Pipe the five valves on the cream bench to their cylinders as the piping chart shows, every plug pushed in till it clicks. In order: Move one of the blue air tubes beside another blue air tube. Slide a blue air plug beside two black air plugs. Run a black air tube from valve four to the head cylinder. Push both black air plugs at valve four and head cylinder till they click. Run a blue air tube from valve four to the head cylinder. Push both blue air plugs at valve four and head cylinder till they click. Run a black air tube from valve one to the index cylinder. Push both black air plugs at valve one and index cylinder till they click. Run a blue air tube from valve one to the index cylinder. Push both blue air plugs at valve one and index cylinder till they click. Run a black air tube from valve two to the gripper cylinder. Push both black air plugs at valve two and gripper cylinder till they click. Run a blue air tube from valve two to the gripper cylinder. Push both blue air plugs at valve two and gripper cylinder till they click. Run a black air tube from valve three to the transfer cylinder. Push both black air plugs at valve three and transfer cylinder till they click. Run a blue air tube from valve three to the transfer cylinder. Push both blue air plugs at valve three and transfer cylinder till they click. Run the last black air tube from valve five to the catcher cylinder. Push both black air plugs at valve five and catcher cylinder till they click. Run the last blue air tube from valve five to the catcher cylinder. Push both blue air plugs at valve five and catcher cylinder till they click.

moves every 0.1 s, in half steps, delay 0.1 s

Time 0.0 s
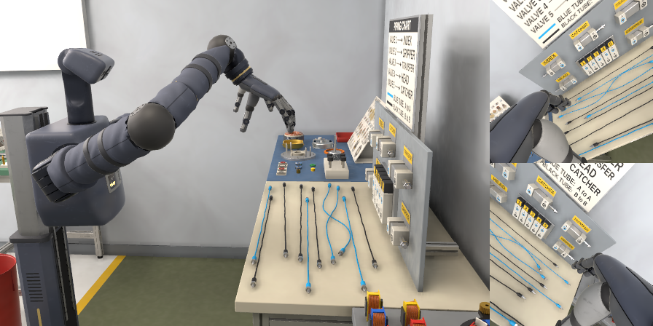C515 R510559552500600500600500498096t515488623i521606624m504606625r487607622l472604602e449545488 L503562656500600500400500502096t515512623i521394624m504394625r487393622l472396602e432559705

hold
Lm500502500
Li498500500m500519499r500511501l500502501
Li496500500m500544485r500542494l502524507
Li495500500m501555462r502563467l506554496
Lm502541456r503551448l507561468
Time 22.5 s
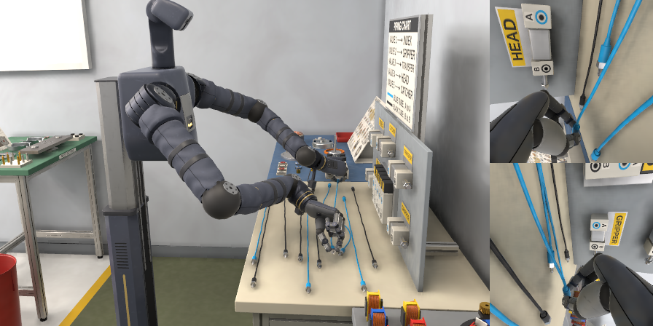C515 R553642550497565424599492489000t513536625i516558626m506544566r490540559l479540554e480598527 L585642703520564574402508520000t514464625i516442626m506456566r491460558l479460553e507576730

Rr500502500 Lr499498500l500499500
R500498500
hold
hold
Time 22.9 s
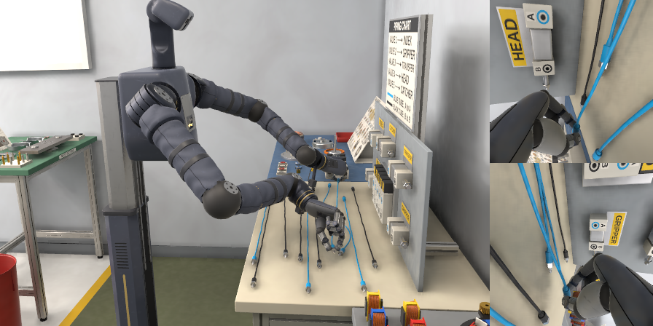C515 R553641550496565424599492489001t514536625i516558626m506545565r490542558l478541553e481598527 L585641704520564574402507520000t514464625i516441626m506456564r490458558l478459553e507575731

hold
R500502500
hold
hold
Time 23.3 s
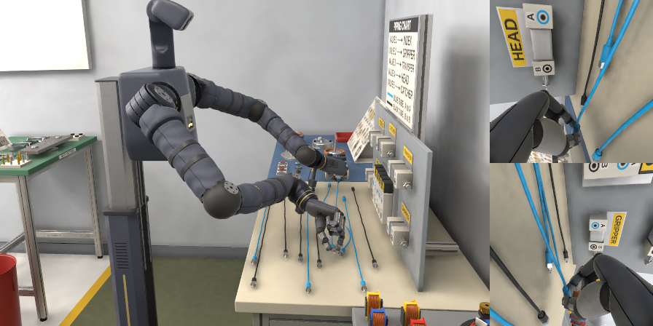C515 R553641550496565424599492489001t514536625i516558626m506545565r490542558l478541553e481598527 L585641703520564574402507520000t514464625i516441626m506456564r490458558l478459553e507575730

Rt500508497i501492498
hold
R496492500 L496492500
R489484498 L487484499
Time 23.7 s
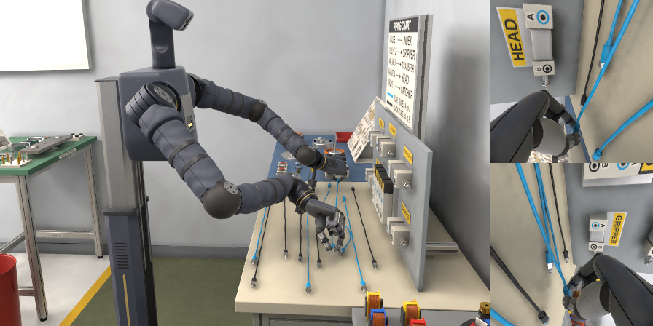C515 R553641550496565424599492489001t513536624i516559626m506545565r490542558l478541553e481598527 L585641703520564574402507520000t514464625i516441626m506456564r490458558l478459553e507575730

R478474494 L469474497500498500500
R466470491 L451468496502496501500t501492498m500500501
R449472488 L430470492502496501500e485488524
R438478486 L415478490500494500500t501491497i501509497e482490526
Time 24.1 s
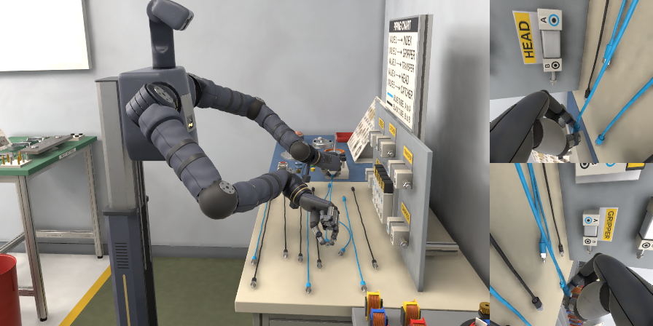C515 R547636548497565424599492489001t513536624i516559626m506545565r490542558l478541553e478597524 L577636703519564575402507519000t514464625i516441626m506456565r490458558l478459553e505574734

R431484483t501507498m500499501l500500501 L403486490500494500500t501489496i501511496m500499499r500499499e479500522
R426492483499498502500t501509498i501490497 L396494490502494501500t501488496i501512496r500499498l500500499e479506520
R424500482t502510497i502489496m500500499r499501499l500500499 L392500488502494501500t501487496i502513496m500499498e480514514
R424506482t502512497i502488496r499501498 L392506488500492500500t502486495i502514495l500499499e483518508
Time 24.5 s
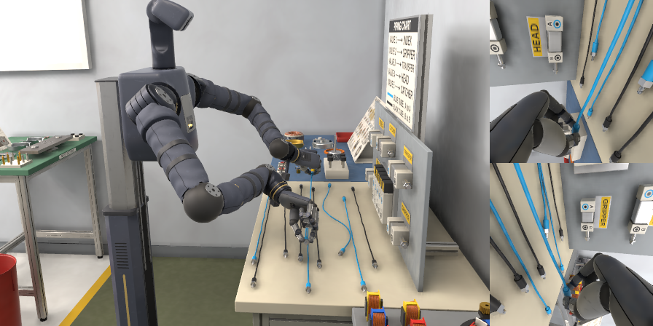C515 R532633545497565424599492490000t512536624i516558626m506544566r490542559l478541553e470596516 L556633701517564575401507516000t513464624i516442626m506455564r490457557l478459552e501573739

R426512483t502513496i502487496m500501498 L397512488
R429516485t502510497i501490497l500501499 L403518490502494501500
R445518487t501507498i501493498 L420520493502494501500
R461520490m500500501r500500501l501500501e478494486 L443520493
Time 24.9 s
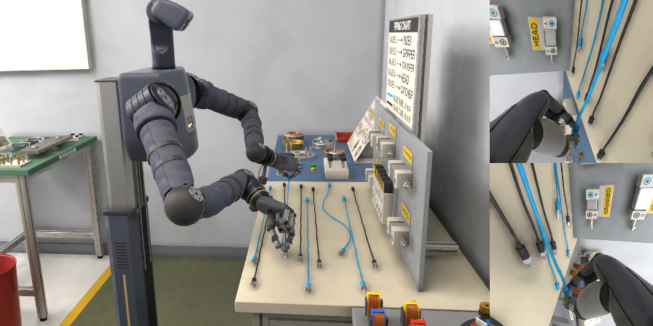C515 R517636542497564424599493490000t512536624i516558626m506545564r490543557l478542552e460595509 L535636698514564576401507512000t513463624i516442626m507455563r490457556l478458551e497578741

R472520492 L459520494t502487496i502513495e472542497
R478524494m500499502r500499501 L470524496502496501500t502491498i502509497m500500499r500499499l500500499e458554503
R482528496 L474530500t502493498i501507498m500500501r500499500l501500500e462546500
R488530497 L484532500r500500501l501501501e479528496
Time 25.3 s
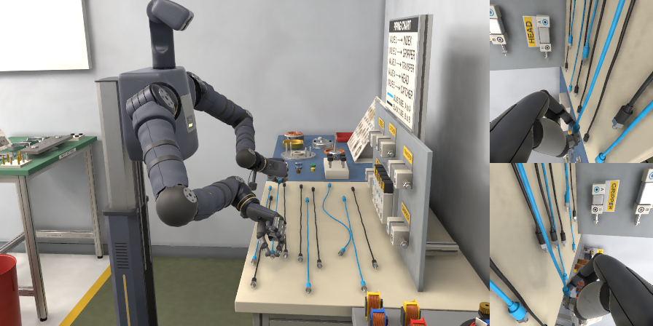C515 R511641540497564424599493490000t512536624i516558626m506544565r490542558l478541553e456594507 L526640697512564576401507509001t513464624i516442626m507455563r490457556l478458551e491586740

R496530500 L493532500m500501502r500501502
R500530500 L500528500m500501502l500501502
R500526500 L500524500
R500520500 L500522500
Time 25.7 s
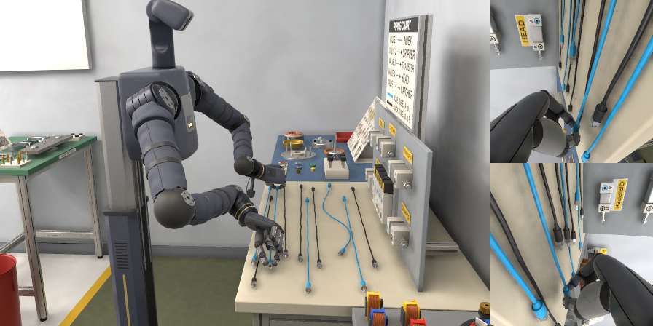C515 R510647540497564423599493490000t512536624i516558626m506544566r490542558l478541553e455596508 L525647697512563577401507509000t513464624i516441626m507456565r490458558l478459553e488591739

R499516502500498500500 L500518500
R500510500 L500510500
hold
hold
